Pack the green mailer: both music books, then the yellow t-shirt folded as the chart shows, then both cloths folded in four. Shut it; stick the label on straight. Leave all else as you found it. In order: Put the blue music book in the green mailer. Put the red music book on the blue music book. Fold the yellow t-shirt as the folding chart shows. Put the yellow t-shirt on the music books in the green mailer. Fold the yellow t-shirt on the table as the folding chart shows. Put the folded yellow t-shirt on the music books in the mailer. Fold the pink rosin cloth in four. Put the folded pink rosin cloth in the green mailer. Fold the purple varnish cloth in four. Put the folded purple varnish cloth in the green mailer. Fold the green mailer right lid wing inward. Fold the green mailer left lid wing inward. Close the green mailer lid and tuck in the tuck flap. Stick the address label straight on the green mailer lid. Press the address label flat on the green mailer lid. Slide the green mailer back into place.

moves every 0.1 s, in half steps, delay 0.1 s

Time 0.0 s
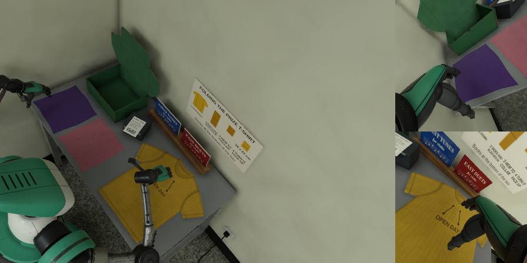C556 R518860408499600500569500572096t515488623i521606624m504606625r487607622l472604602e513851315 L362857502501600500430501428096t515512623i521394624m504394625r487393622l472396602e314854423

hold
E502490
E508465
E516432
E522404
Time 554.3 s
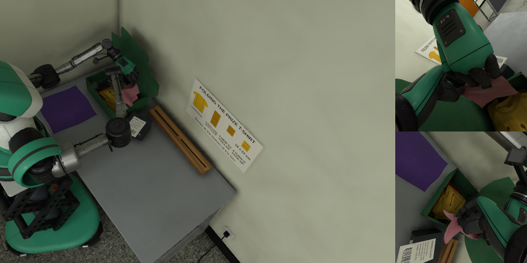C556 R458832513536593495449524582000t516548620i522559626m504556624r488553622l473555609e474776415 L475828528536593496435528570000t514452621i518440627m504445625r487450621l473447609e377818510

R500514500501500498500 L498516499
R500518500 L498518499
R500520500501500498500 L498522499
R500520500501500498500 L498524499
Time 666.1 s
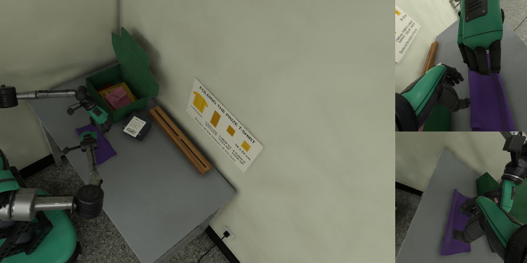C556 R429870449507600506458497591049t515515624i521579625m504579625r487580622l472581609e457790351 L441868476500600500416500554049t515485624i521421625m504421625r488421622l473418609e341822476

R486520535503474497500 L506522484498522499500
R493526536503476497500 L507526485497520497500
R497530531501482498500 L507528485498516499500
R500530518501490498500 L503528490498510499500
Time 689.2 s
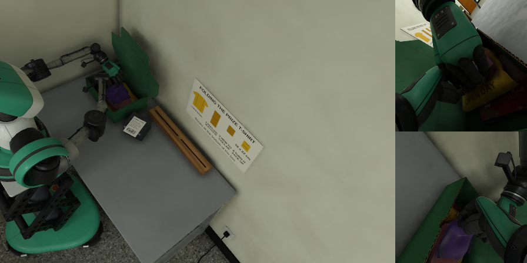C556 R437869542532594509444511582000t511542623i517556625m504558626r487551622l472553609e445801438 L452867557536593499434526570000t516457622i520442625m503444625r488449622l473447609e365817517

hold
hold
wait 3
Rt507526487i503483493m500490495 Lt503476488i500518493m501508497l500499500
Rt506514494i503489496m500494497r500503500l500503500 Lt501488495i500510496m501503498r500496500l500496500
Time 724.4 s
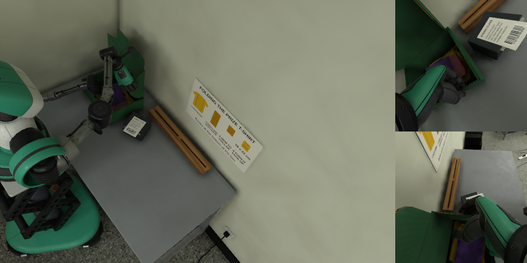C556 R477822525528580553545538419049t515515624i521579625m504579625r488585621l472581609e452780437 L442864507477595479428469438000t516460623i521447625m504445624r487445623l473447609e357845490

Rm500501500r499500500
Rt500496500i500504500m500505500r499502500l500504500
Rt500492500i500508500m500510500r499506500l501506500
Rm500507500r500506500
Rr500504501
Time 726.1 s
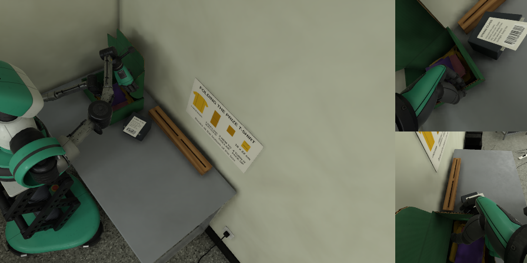C556 R477822525528580553545538419066t515507624i521587625m504588625r487588622l473589609e452781437 L442864507477595479428469438000t516460623i521447625m504445624r487445623l473447609e357845490

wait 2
Rr500499500
hold
Rt500502500i500497500m500498500l500499500
R497496500t500504500m500499500l500498500
R496492502500496500500t500510500i500494500m500498500l500496500
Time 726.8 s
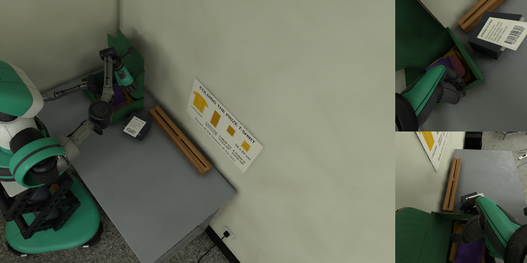C556 R477822525528580553545538419064t515507624i521586625m504587625r488587622l473588609e453781437 L442864507477595479428469438000t516460623i521447625m504445624r487445623l473447609e357845490

R493488502500494500500t501519499i500490500m500495500r500498500 Lt502482492m499502500r501504498
R493486502500492500500t501521498i500489500m500493500l500495500e505486497
R493486502500492500500t501522496i499487499m500490499r500497500e507484495
R495488503500490500500t499493501i500500501m500499500r499500500l500499500e507486495
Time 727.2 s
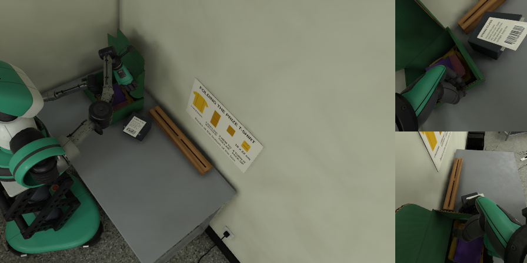C556 R476819525525580554550537422031t516530622i521573625m504580625r488586622l473582609e454778436 L442864507477595479428469438000t516460623i521446625m503445625r488445623l473447609e357844490

R492496503500490500500i500503500m500496500r500491500l499497500
R492498503500490500500t499488502i500502500m500494500r500489500l499495500
R493502502500488500500i500499500m500492500r500492500
R494502500500488500500t500502500m500500501r500501500l500499500 Lr500503499
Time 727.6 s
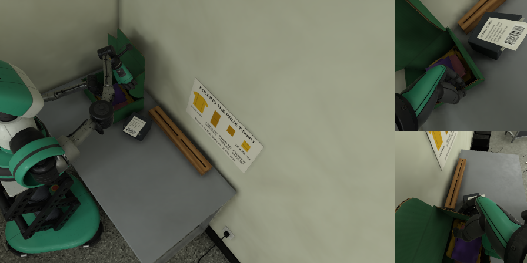C556 R474819526521580556555537425041t515519624i521575625m504576625r488578622l472578609e456778435 L442864507477595479428469438000t516460623i521446625m503445625r488445623l473447609e357844490

R494502500500488500500m501500500r500499500l500495500
R495502503500488500500t501509498i500496499m500498499
R494502508500488500500t501518496i500491498m500494498r500497499
R492502512500490500500t502521494i500489497m500493498r500496499
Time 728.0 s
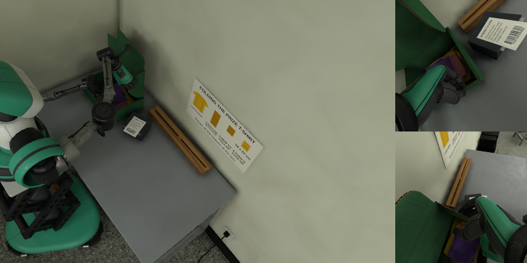C556 R473820527516580557562537431030t516528623i521573625m504574625r488576622l472573609e457778434 L442864507477595479428469438000t516460623i521446625m503445625r487445623l473447609e357844490

R492500512500490500500t502521493i500487497m500493498r500496499
R492498512500492500500t501512496r500497500
R495498506t500507498i499490498m500494500r500498500l500497500
R499498502500498500500t500500501i499493499l500493500
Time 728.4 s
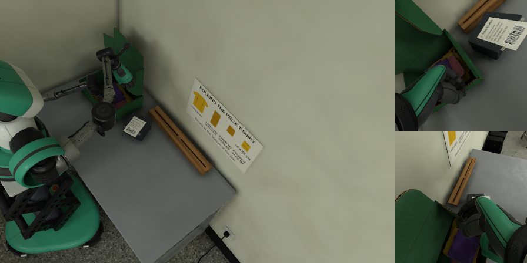C556 R472820529513580558565537434004t517546618i521564623m504567623r488573621l472572609e456779435 L442864507477595479428469438000t516460623i521446625m503445625r487447622l473447609e357844490

Rt499493504i500497500m500498501
Rt499486505i500502501m500501501r500501501l501495500 Lm501501499r500503498
Rt499486504i500503501
Rt499486503i500505501m500502501r500496500l500504500
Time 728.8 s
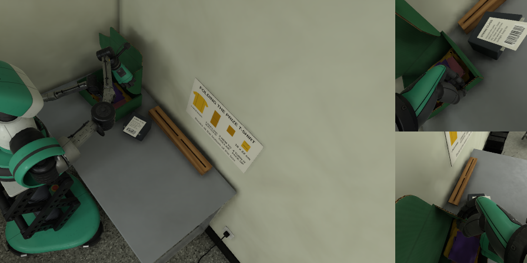C556 R472820529513580558566537434016t516534622i521565624m504567624r488573622l473565609e457779434 L442864507477595479428469438000t516460623i521446625m504445624r487449621l473447609e357844490

Rt499491502i500504501m500502501l500506500 Li499512495r500501500
Rm500502501l500505500
Rr500499500
R500500497t500497500i500502500m500503500r500502500l500502500
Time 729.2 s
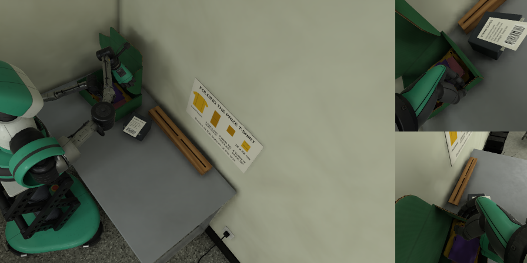C556 R472820529513580558566537434028t515526624i521569625m504569625r488569621l473571609e457779434 L442864507477595479428469438000t516460623i521446625m504445624r487448622l473447609e357844490

R502500491502498501500l500502500
R505498485502496501500t500496500i500503500m500504500r500504500l500504500
R507498482500494500500m500502500
R507498482500494500500t500496500i500504500m500503500r500505500l500504500
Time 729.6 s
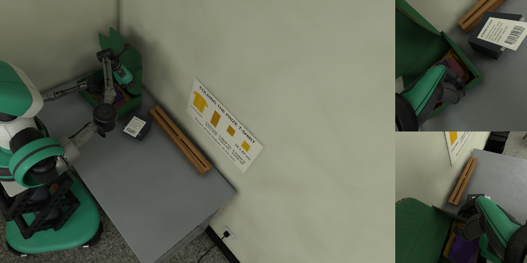C556 R473820527511580559567538436034t515523624i521571625m504572625r488573621l473574609e460779432 L442864507477595479428469438000t516460623i521446625m504445624r487448622l473447609e357844490

R506496487500494500500t500496500i500504500r500504500l500504500
R506494490500494500500t500496500i500504500m500503500r500504500
R508492491499494502500t500495500i500504500m500504500r500504500l500504500
R506492492499496502500
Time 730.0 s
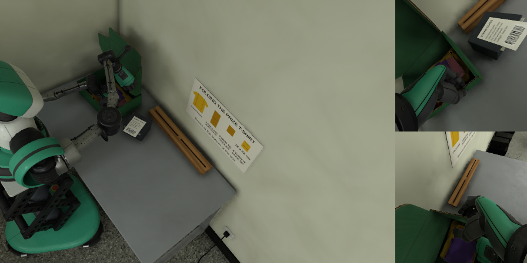C556 R474819524509580559570538439042t514518624i521576625m504576625r488579622l473578609e464779428 L442864507477595479428469438000t516460623i521446625m504445624r487448622l473447609e357844490

R505492491500496500500t501495500i500505500m500505500r500505500l500505500
R504492493500496500500i500503500m500503500r500501500
R504494495500496500500t500494500i500506500m500506500r500503500l500506500
R503496497m500505500
